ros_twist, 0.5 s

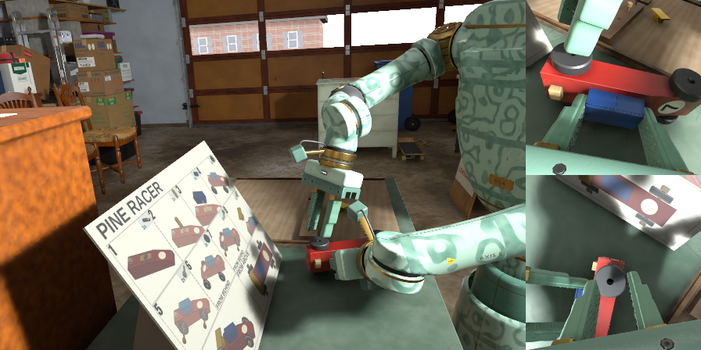R 591 -32 838, 31 4 -95, 22 -97 4, 30. L 554 22 781, -20 -85 -48, -97 23 0, 54. Base. Camera 939 604 1175, -34 -89 -30, -93 37 -6

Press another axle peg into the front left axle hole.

right_twist: {linear: {x: -0.095, y: -0.205, z: 0.011}, angular: {x: 0.04, y: 0.19, z: -0.14}}
right_gripper: {position: 0.030}
left_twist: {linear: {x: 0.000, y: 0.000, z: 0.000}, angular: {x: 0.00, y: 0.00, z: 0.00}}
left_gripper: {position: 0.044}
cmd_vel: {linear: {x: 0.000, y: 0.000}, angular: {z: 0.000}}
